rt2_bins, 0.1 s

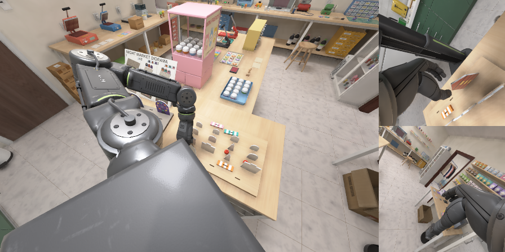R 480 -350 1312, 38 0 -92, 92 0 38, 81, tips 13 -10 103, 18 89 104, 3 90 105, -11 90 102, -24 88 86. L 241 299 987, 31 -17 -94, 86 47 20, 31, tips 13 -18 105, 20 -61 105, 5 -61 105, -9 -34 56, -18 -33 50. Base. Head 57 54. Camera 92 62 1474, 32 50 -80, 84 -55 0

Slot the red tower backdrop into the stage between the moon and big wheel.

0 128 128 128 128 128 128 0 128 128 128 128 128 128 128 128 128 128 128 128 128 128 128 128 128 126 128 128 128 164 128 125 128 128 130 128 128 130 128 128 128 128 128 128 128 128 128 128 128 128
